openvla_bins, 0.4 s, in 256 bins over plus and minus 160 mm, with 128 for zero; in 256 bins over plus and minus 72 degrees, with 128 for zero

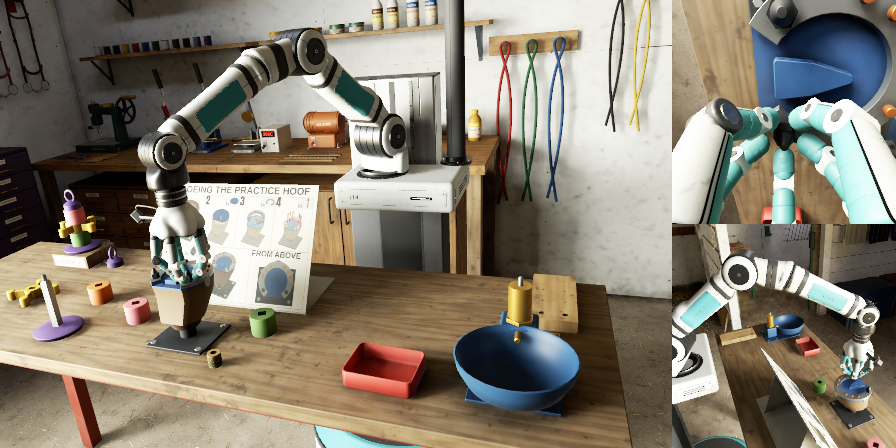R -303 100 1093, 10 94 33, 97 -16 18, 24, tips 0 -20 147, 19 -6 147, 11 16 147, -12 17 147, -19 -6 147. Base. Camera 596, -9 -94 -33

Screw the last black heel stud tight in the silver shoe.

128 128 128 126 100 118 38 128 128 128 128 128 128 128 128 128 128 128 128 128 128 128 128 128 128
